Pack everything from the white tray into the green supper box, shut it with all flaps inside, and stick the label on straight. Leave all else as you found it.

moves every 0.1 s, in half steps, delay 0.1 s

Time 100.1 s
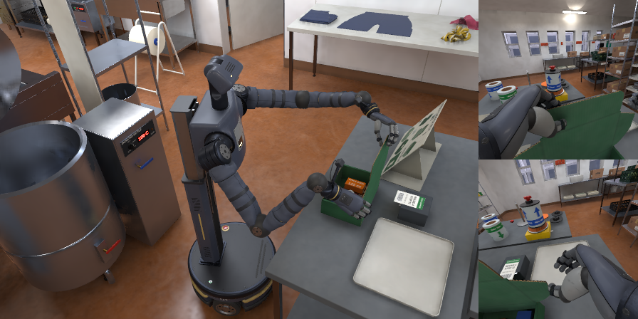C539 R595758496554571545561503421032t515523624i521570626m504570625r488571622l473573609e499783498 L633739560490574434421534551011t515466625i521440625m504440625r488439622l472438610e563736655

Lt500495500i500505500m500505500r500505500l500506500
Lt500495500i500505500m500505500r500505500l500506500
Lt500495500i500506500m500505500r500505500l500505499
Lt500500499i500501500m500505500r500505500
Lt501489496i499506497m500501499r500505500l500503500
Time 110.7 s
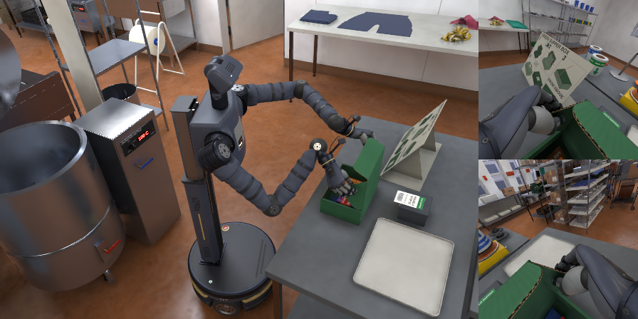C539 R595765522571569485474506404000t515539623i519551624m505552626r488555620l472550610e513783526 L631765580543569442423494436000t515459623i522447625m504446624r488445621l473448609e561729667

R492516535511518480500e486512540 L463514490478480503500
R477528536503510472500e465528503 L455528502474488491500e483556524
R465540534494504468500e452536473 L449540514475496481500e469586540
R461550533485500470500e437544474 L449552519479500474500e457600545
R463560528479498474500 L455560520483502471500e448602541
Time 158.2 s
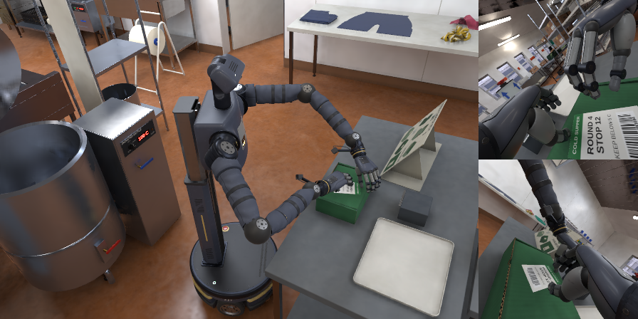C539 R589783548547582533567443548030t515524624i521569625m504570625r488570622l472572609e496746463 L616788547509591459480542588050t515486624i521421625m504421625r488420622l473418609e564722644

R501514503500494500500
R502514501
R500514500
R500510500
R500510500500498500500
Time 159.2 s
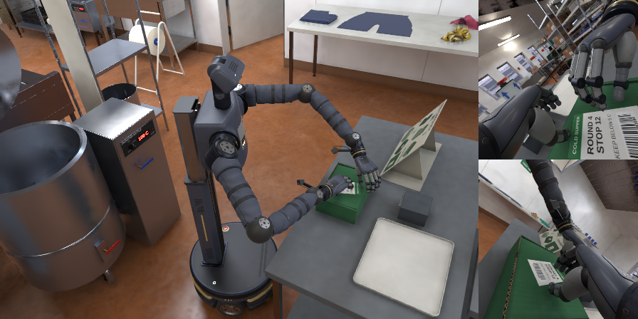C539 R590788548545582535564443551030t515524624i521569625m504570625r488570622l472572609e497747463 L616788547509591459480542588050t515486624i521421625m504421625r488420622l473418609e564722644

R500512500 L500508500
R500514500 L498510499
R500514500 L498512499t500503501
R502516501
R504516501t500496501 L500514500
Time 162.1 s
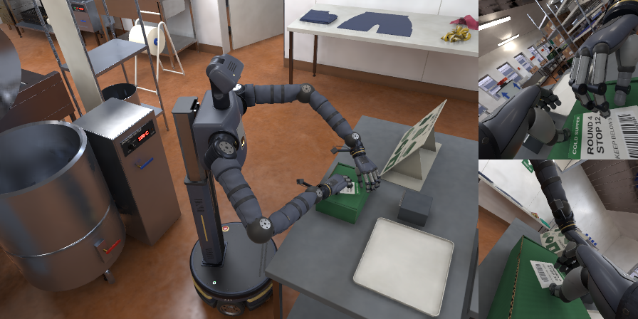C539 R590789550546582535564443552031t513524624i521569625m504570625r488570622l472572609e499749465 L616788547510591459480542589050t515486625i521421625m504421625r488420622l473418609e564722644

R507526511t510486502
R506526513
Rt510486501
R504526512
Rt511487501
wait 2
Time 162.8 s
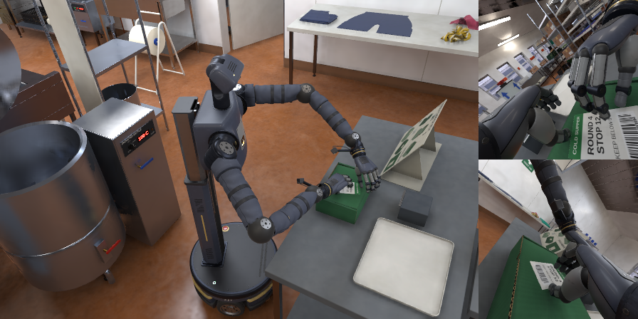C539 R590789551546582534564443552032t514523624i521569625m504570625r488570622l472572609e499749465 L616788547510591459480542589050t515486624i521421625m504421625r488420622l473418609e565722644

R504524512t512488502
R504524514 L500518500
R505524516t512489502 L500520500
R505524516t513490501 L503522499t503505501
Rt513491501 L503522499t503505501
R505524516t514492501
R504524518t514493501
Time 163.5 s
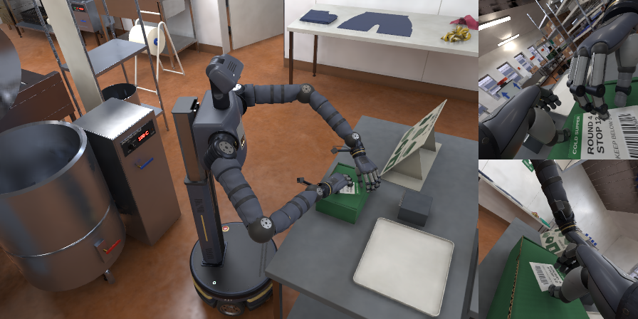C539 R590789551546582534564443552034t513521625i521569625m504570625r488570622l472572609e500749466 L616788547510591459480542589050t516486624i521421625m504421625r488420622l473418609e564722644

Rt515495501
Rt516496501
Rt516497500
Rt516498500 Lt502505500
Rt517499500
Rt517500501
R502522518506500500500 L501524498
R502522518507500498500t517501501 L501526498
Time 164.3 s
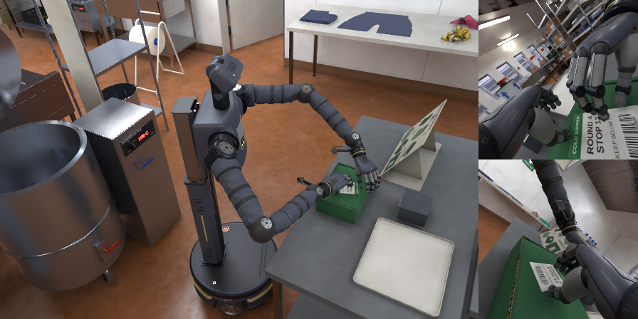C539 R590789552546582533564443552034t513521624i521569625m504570625r488570622l472572609e500749466 L616788547510591460480541589050t515486624i521421625m504421625r488420622l473418609e564722644

R504520518509500499500t517502500 L501528498t502505501
R504520518509500499500
R504520518510500497500t517503500
R504518520510498497500t517504500
R504516518510498497500t514504499 Lt501506501
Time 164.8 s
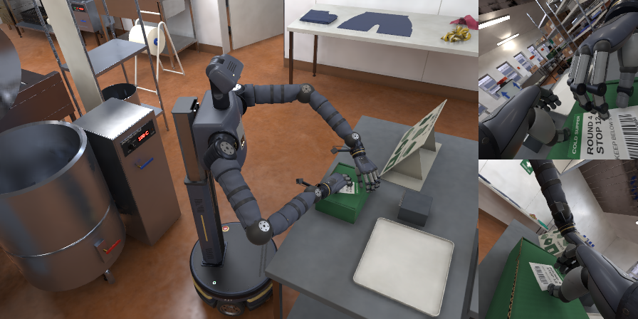C539 R590789552549580536562440550032t517523625i521569625m504570625r488570622l472572609e498753466 L616789547510591460480541589049t516485624i521421625m504421625r488420622l473418609e564722644

R504514512508500496500
R504512512508500496500t511504499
R506510515508500496500 Lt500506501
R506508515508500496500t510504500
R504508514508500496500t509505500 Lt500507501
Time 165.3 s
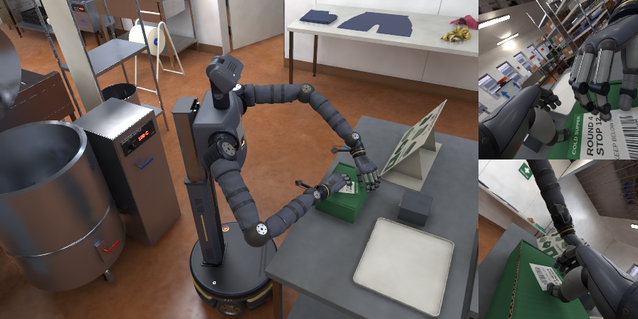C539 R590789553551577538560436549032t518522624i521569625m504570625r488570622l472572609e495757467 L616789548510591460480541589049t516484624i521421625m504421625r488420622l473418609e564722644

R504508514508500496500
R504508514507500498500t508506499
R506508513507500498500 Lt500507501
R506506513508500496500t508507499 Lt499507501
hold
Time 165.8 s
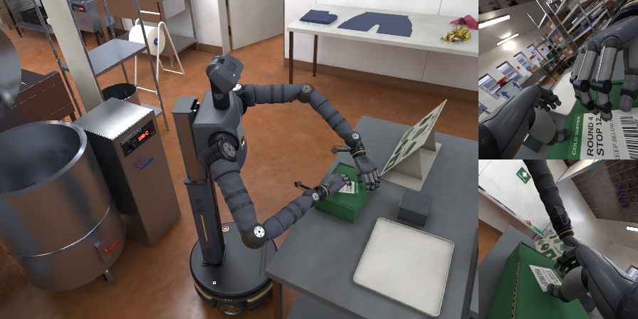C539 R590788553554574541557432546033t517522625i521569625m504570625r488570622l472572609e493760468 L616788548509591460480541589049t516485624i521421625m504421625r488420622l473418609e564722644

Rt508508499
Rt508509499
Rt507509499 Lt499508500
Rt507510498
R507504511
R507502511t506510498
R507500504t499502500
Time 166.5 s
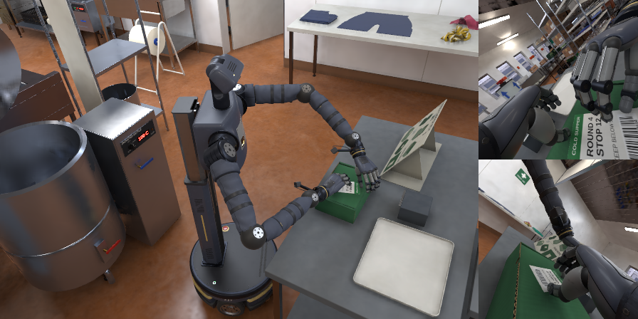C539 R589788554555573542556431546028t520527624i521569625m504570625r488570622l472572609e492762469 L616788547509591460480541589049t515485624i521421625m504421625r488420622l473418609e564721644

R505498498502500501500t494495501
R504498495t493494501 Lt498510500
R504498495
R503498497t498497500 Lt498510501
R505498498
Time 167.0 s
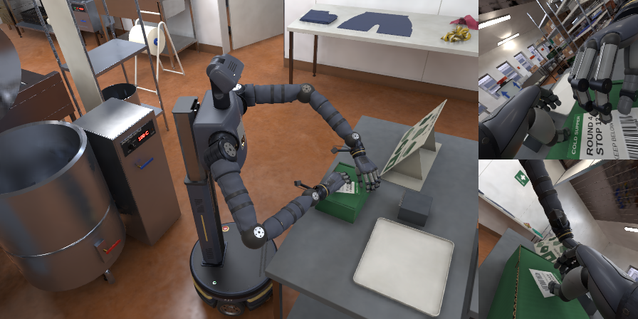C539 R590787555555572542556431545029t516526624i521569625m504570625r488570622l472572609e493762469 L616789548509591460480541589049t516484624i521421625m504421625r488420622l473418609e564722644

R505498498
R503498497
Lt498510500
hold
hold
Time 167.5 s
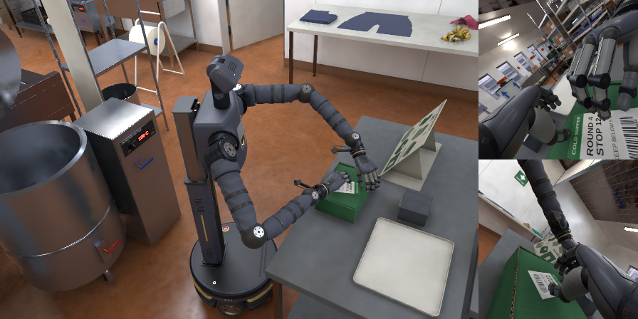C539 R590786554555572542556431545031t515524624i521569625m504570625r488570622l472572609e492761469 L616789548509591460480541589049t515485624i521421625m504421625r488420622l473418609e564722644

Lt498510500
R505504498
R507506498 Lt497510501
R510506497 L501526496
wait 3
R503504497 Lt498511500
R496504488 L501524496
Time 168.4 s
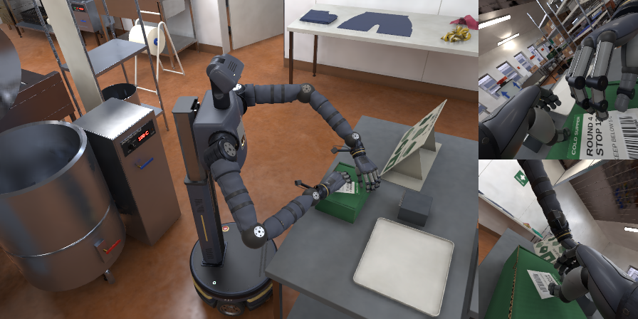C539 R590786554555572542556431545031t515524624i521569625m504570625r488570622l472572609e493761469 L616788548509591460480541589049t515484624i521421625m504421625r488420622l473418609e564722644

R490504480500502500500 L501520496
R489506477 L501516496
R488510479501502503500 L501514498
R496512488
R501518498500500500500
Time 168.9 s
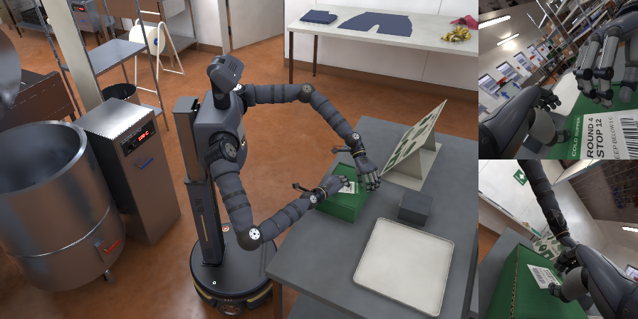C539 R587787550555572542557431544031t515524624i521569625m504570625r488570622l472572609e488761466 L616788547509591460480541589050t515486624i521421625m504421625r488420622l473418609e564721644

R503514503
R502508505
R504506506 Lt498508500
R506504508
R506504508t500498501 Lt499508501
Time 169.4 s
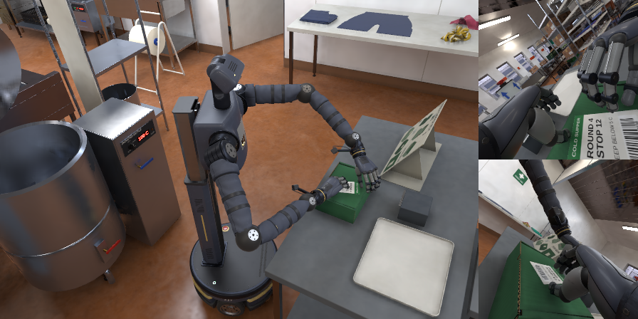C539 R587789550555572542557431544029t515526624i521569625m504570625r488570622l472572609e487763467 L616788547509591459480542589051t514487624i521421625m504421625r488420622l473418609e565722644

R506504508 Lt499507501
R506504506t500497501
R506504506 Lt499507500
R504506506t501497501
hold
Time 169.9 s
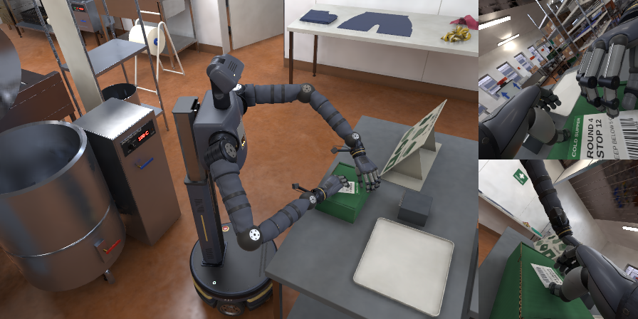C539 R587789552555572542557431544030t514525624i521569625m504570625r488570622l472572609e488763468 L616788547509591459480542589051t514486625i521421625m504421625r488420622l473418609e564722644

Rt502497501
Lt500507500
hold
R504506506t503496500
R506506506 Lt500506500
R506506508
R506506508t504497501
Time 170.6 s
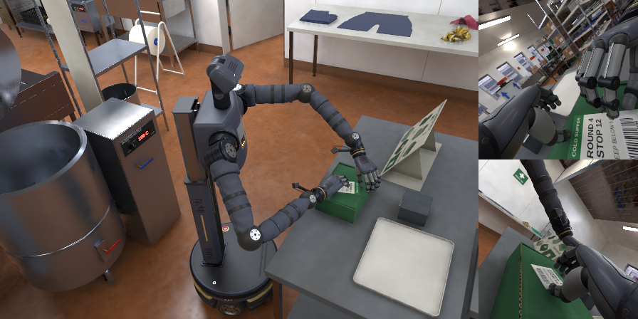C539 R588789552555572541557431544031t513524624i521569625m504570625r488570622l472572609e489763469 L616788547509591459480542589051t515486624i521421625m504421625r488420622l473418609e564722644

hold
Rt505499501
hold
Rt506500501
hold
R502506505 Lt501505500
R502504505t506500500
R505502504503500503500t507500500
R505502504504500508500
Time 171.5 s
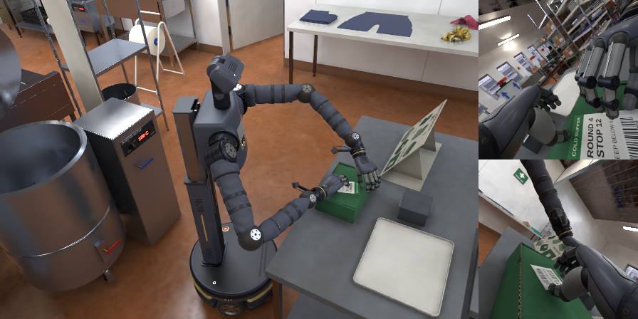C539 R588788553555572541557431544032t514523625i521569625m504570625r488570622l472572609e489763469 L616788547509591459480542589050t515486624i521421625m504421625r488420622l473418609e565722644

R505502504503500510500
R505500504503500510500t506502500
R505500504503500510500
R503500503504500508500 Lt500505500
R503498503504500508500t506503499
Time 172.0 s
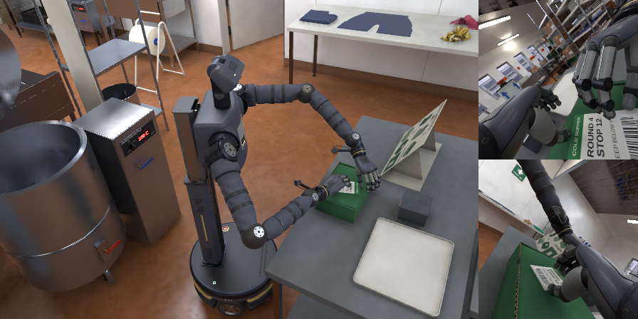C539 R589788553550576542563435543033t515522625i521569625m504570625r488570622l472572609e492759467 L616788547509591459480542589050t516486624i521421625m504421625r488420622l473418609e564722644

R503498503505500510500
R503498503505500510500t506504499 Lt499504501
R503496503503500510500
R505496504503500510500
R505496504503500510500t506505500
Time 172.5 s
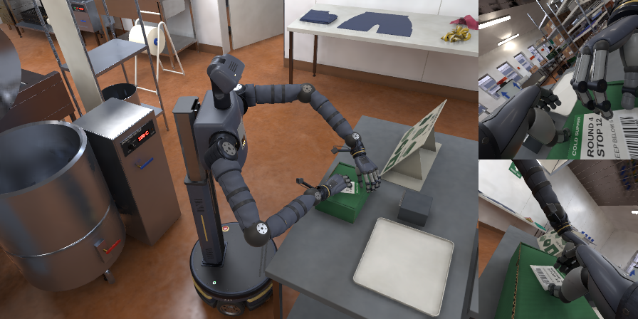C539 R589788552544578544568439541032t515523624i521569625m504570625r488570622l472572609e495754466 L616788547509591459480542589050t516486624i521421625m504421625r488420622l473418609e564722644

R505498504503500510500
R505498504506500508500
R505498504506500508500t506505499
R505500504504500508500t506505499
hold
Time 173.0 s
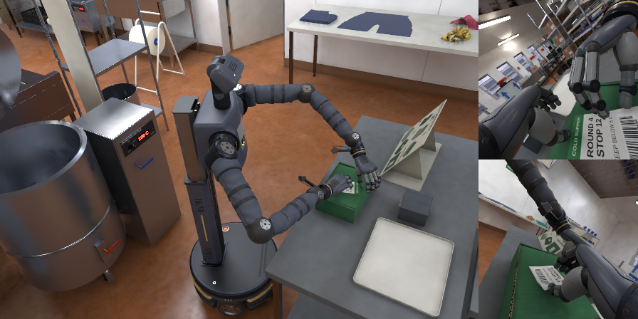C539 R590788552538580546572443540031t515524625i521569625m504570625r488570622l472572609e499749465 L616788547509591459480542589050t515486624i521421625m504421625r488420622l473418609e564721644

R502500505501500503500t505505499 Lt499503501
R502502505
hold
Rt504504500 Lt499504500
R503502503
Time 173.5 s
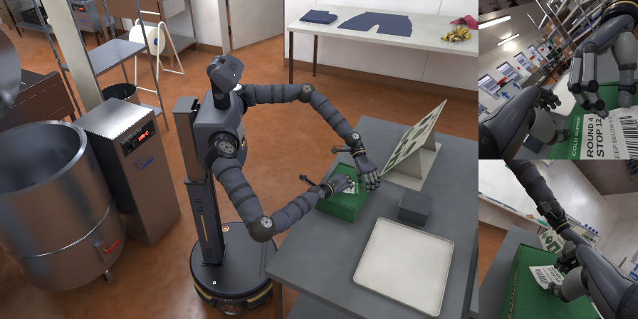C539 R590788552536581546573445540030t516525624i521569625m504570625r488570622l472572609e499748465 L616788547509591459480542589050t515485625i521421625m504421625r488420622l473418609e565721644

R504502501t504503500
R504500501503500503500
R504500499502500505500
R504502499502500507500t503502500 Lt499504500
R506500502504500508500
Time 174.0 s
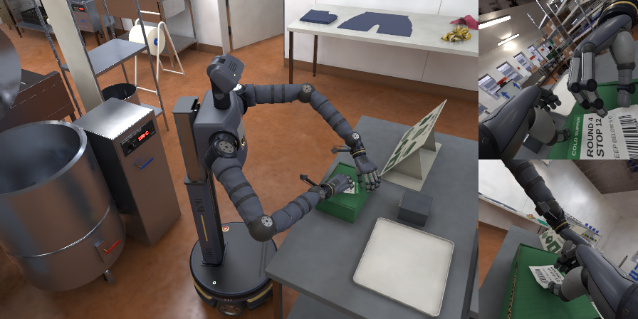C539 R590788552535581547574446539029t517526624i521569625m504570625r488570622l472572609e500746464 L616788547509591459480542589049t515485624i521421625m504421625r488420622l473418609e564721644

R506500502504500508500t502501500
R506500502503500510500t502501500
R506500502503500510500t502500500
R506500502503500510500t501500500
R506502502503500510500t501500500
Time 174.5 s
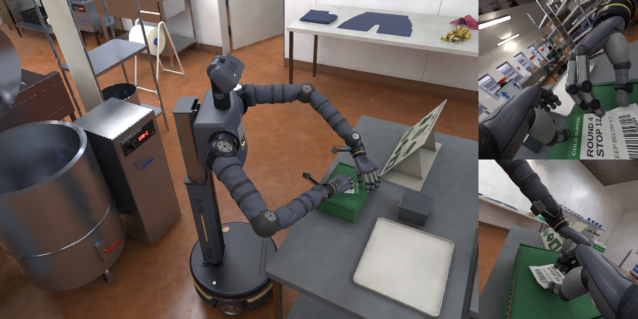C539 R590787551528583548578451538029t516526624i521569625m504570625r488570622l472572609e503740464 L616788547509591459480542589050t515485624i521421625m504421625r488420622l473418609e564722644

R506500500504500508500t501499500
R506500500504500508500
R506502500501500509500
R504502499501500509500
R504500499502500507500
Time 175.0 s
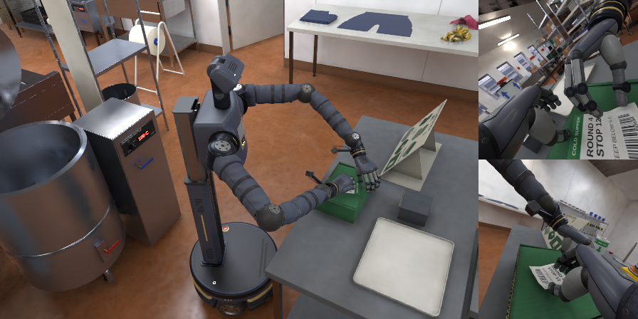C539 R591787552522584550582456537030t515525624i521569625m504570625r488570622l472572609e507733465 L616788547509591459480542589050t515485624i521421625m504421625r488420622l473418609e564722644

Lt499505500
hold
hold
Rt501499500 L502492501t499493501i500508500m500509500r500508500l500508500
L503470510498498499500t500489501i500512500m500512500r500512500l500512500
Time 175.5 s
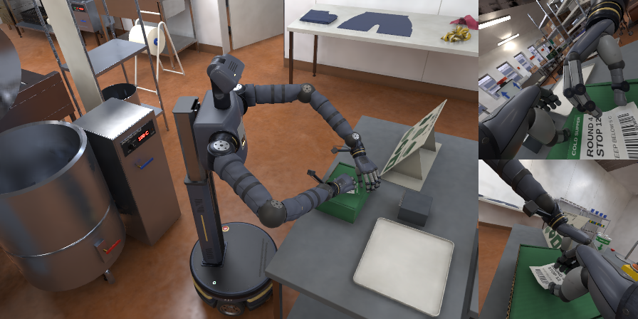C539 R591787551519584551583458537030t515525624i521569625m504570625r488570622l472572609e509730465 L616788547509591459480542589050t515485624i521421625m504421625r488420622l473418609e564722644

L498454531492490497500i500512500m500512500r500512500l500512500
L488456553489482494500t501488500i500512500m500512500r500512500l500512500
R501498503501500503500 L482470566486476493500t500495500i500505500m500505500r500505500l500505500
R502498501502500505500t499500500 L479484569486472493500t500495500i500505500m500505500r500505500l500505500
R504500499502500507500 L479490569486472493500t500499500i500501500m500501500r500503500
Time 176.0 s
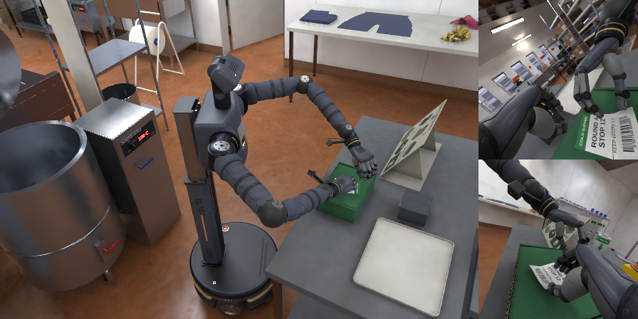C539 R592787551519584551583459537031t516524624i521569625m504570625r488570622l472572609e509729466 L614779557518587455471549582020t515472625i521437625m504437626r488436622l473434609e563718662

R504500499500500506500 L477490566486472493500t500492498i500505499m500503499
R503498499501500504500 L475492561487472494500t500497500i500501500m500501500
R502498501501500504500 L474494552487472494500t500491498i500504499m500503499
R503498499501500504500t500501500 L471498536489470494500t500501500i500499500m499500500e460566543
R505498498502500505500 L466502520491470495500e469558521
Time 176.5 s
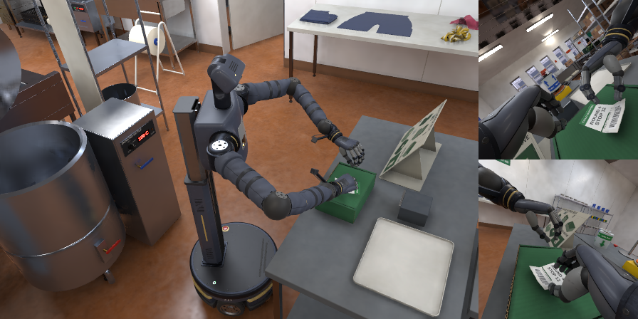C539 R592787551514584552585463537031t515524624i521569625m504570625r488570622l472572609e513722467 L608776575537579451454561565011t515466624i521440625m504440625r488439622l473436609e552736687

R505498498502500507500 L460506499494470494500m500499501e482558498
R504498499500500506500 L455510483496468494500e494558475
R504500499501500504500 L452512469496468494500
R503500499502500505500t500501500 L452512462498468495500
R504498499502500505500 L450512460499468497500
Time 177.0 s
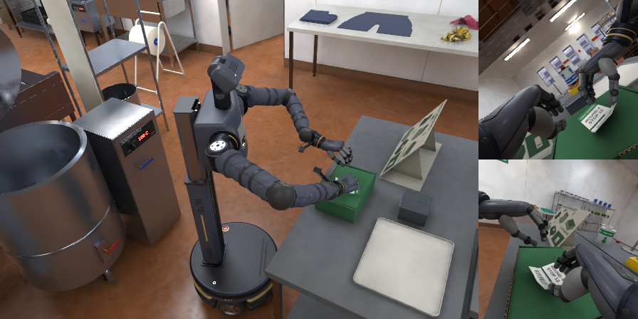C539 R593786551510584554587467536031t515523624i521569625m504570625r488570622l472572609e517714471 L598777575554574461441567544013t515467624i521439625m504439626r488439622l473436609e548752685

R504498499501500504500t500501500e509486510 L450512462499468497500
R504498499501500504500 L452514462498468495500m500500499
R503500499500500506500t499502500 L455514464498470495500e496548412
R504500499500500506500 L464510471499476497500
R504498499501500504500 L475506481501484498500
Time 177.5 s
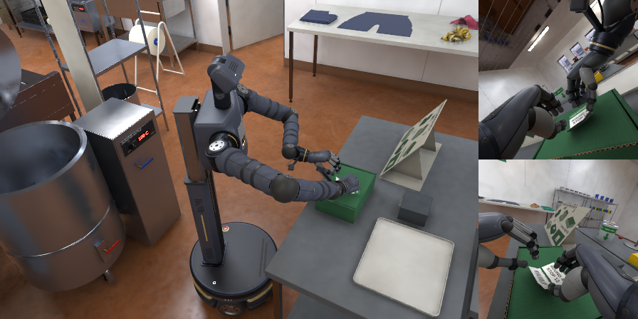C539 R594786551505584555589471536031t515524625i521569625m504570625r488570622l472572609e520709474 L585780566566571477433570523013t515467624i521439625m504439625r488439622l473436609e547768663

R503498499 L489504490
L497502497500498500500
hold
hold
hold
Rt498502499
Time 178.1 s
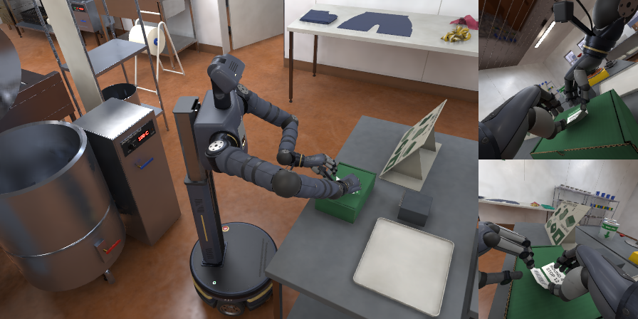C539 R594786551504583555589473536031t516524625i521569625m504570625r488570622l472572609e522706476 L582781563569571482432571518013t515467624i521439625m504439625r488439622l473436609e546771656

R500500500
R497498501
R495498502
R497498501
hold
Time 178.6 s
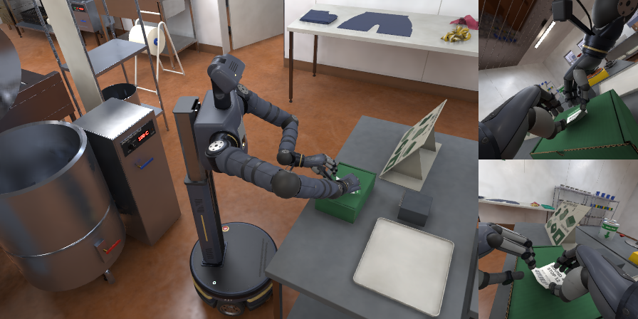C539 R594786551504583555589473536030t514525624i521569625m504570625r488570622l472572609e521707475 L582781563568571482432571518013t515467624i521439625m504439625r488439622l473436609e546771656

hold
L506512494
Rt500500499 L515524488
Rt500500499 L517524489
Rt501500500 L516520491
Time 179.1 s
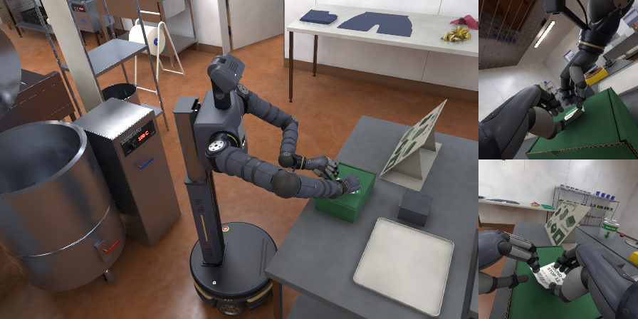C539 R594786551504584555589473536030t514525624i521569625m504570625r488570622l472572609e521707475 L584784562568571482432571518013t515467624i521439625m504439625r488439622l473436609e546772656

L515516493
Rt500500501 L516514495
L516512497
L511510498
Rt500501500 L506506500
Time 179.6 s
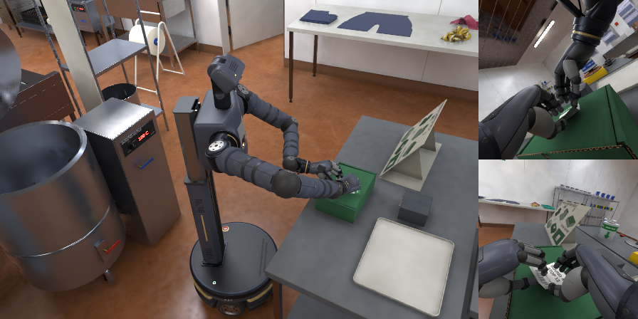C539 R594786551504584555589473536031t515524625i521569625m504570625r488570622l472572609e521706475 L588789560568571482432571518013t515467624i521439625m504439625r488439622l473436609e545772654

L502502501
hold
hold
Lt500496500i500504500m500504500r500505500l500505500
hold
Lm500504500r500506500l500505500
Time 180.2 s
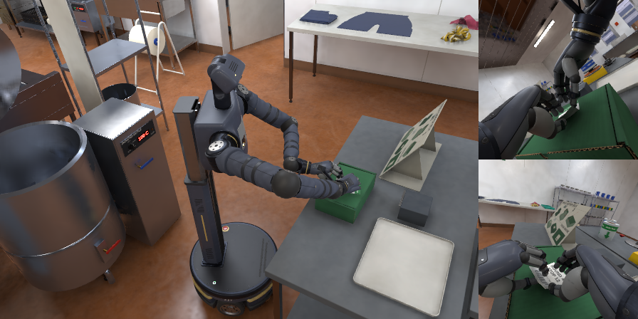C539 R594786551504584555589473536030t515524625i521569625m504570625r488570622l472572609e521707475 L589789560568571482432571518010t515466624i521441625m504441625r488441622l473439609e545773654

Lt500496500i500504500m500504500r500506500l500505500
Li500504500m500504500r500505500l500505500
Lt500496500i500504500m500504500l500505500
Lt500496500i500504500m500504500
Lt500499500i501500500m500499500r500503500l500503500
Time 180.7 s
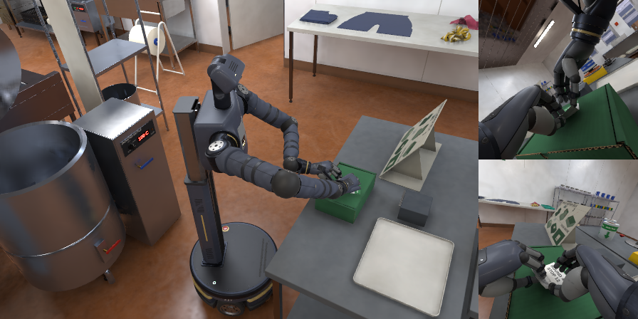C539 R594785551504584555589473536030t515524625i521569625m504570625r488570622l472572609e521706475 L588789560568571482432571518000t515462624i521447625m504447625r488448622l473446609e545773654

Lt501494498i500502499m500500499
Lt501487495i500505498m500502499
Rt501501499 Lt502483493i499507497m500503498
Lt502485494
Lt502485494i499508497m500504498r500503498l500502500
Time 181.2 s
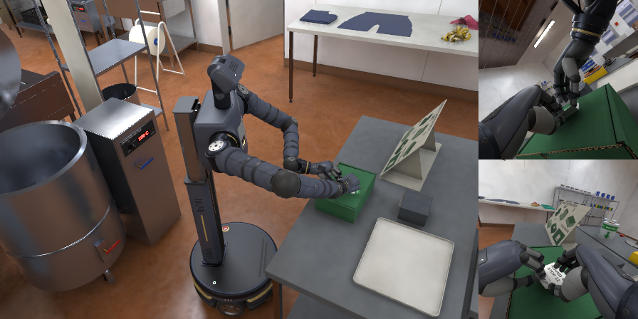C539 R594785551504584555589473536031t515524624i521569625m504570625r488570622l472572609e521706475 L589789560568571482432571518000t515459624i521448625m504447624r488451622l473448609e545773654

Lr500504498
Lt501486495r500503499
R499500497t501502500 Lr501501500
R499500491
R496500486
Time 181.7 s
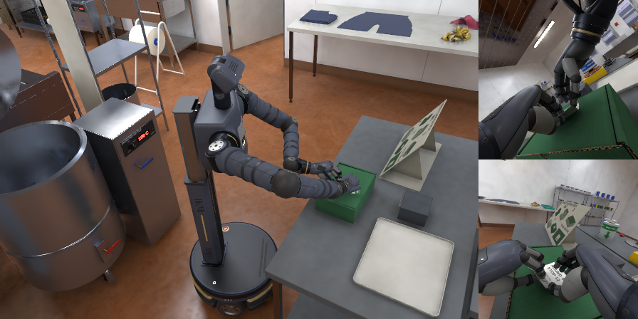C539 R594785551504584555589473536030t515524624i521569625m504570625r488570622l472572609e521706475 L589789560569570482432571518000t515459624i521448625m504448624r487452622l473450609e545773654

R496500482t499499501
R496500480499500496500
R500500483496498488500e479528476
R501502485490496480500t499499500 Le504494499
R505500485489496471500
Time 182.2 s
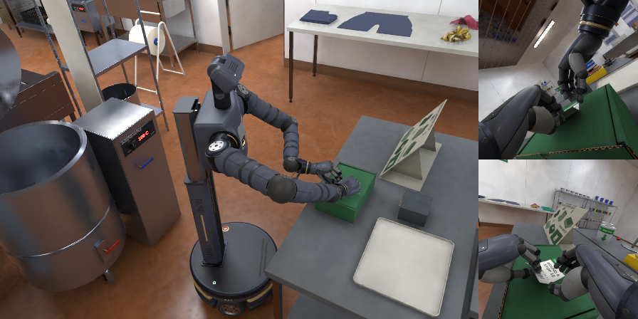C539 R593786546509584553587468537030t516525625i521569625m504570625r488570622l472572609e518708472 L589789560569571482432571518000t515459624i521448625m504448624r488452622l473450609e545773654

R505498485488496468500
R505500485488496468500
R506500487488494466500
R505502487488496468500
R504506489489498475500
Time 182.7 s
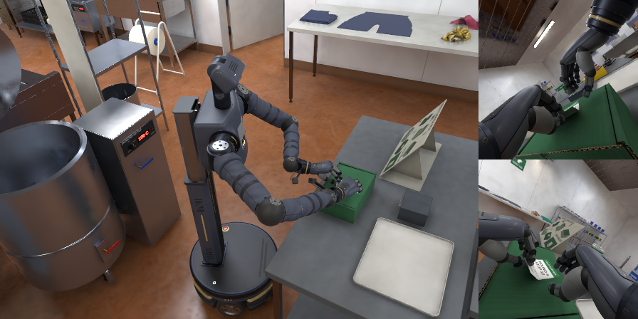C539 R596785542532584543572448546030t515524625i521569625m504570625r488570622l472572609e507726464 L589789560568571482432571518000t515459624i521448625m504448624r488452622l473450609e546772654

R503518492494498485500
R503522497498498493500
R502520501
R500516500
R500516500
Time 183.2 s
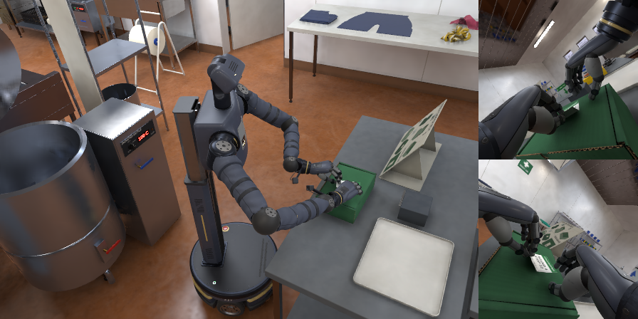C539 R596789540540582540566443550028t515526624i521569625m504570625r488570622l472572609e503736463 L589789560569571482432571518000t515459624i521448625m504448624r488452622l473450609e546772654

R502518501
Rt499495501
Rt499492501 Lt501487495i499509496m501505498
Rt498490502
Rt498489502
